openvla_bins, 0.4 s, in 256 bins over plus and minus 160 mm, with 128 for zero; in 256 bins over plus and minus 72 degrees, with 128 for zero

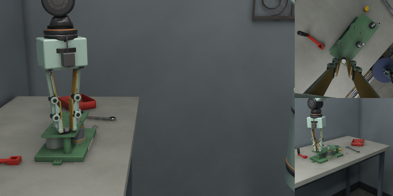R -232 69 1057, 0 97 25, 87 -12 48, 26. Base. Camera 440, 0 -97 -25

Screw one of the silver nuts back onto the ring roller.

128 128 128 128 67 113 38 128 128 128
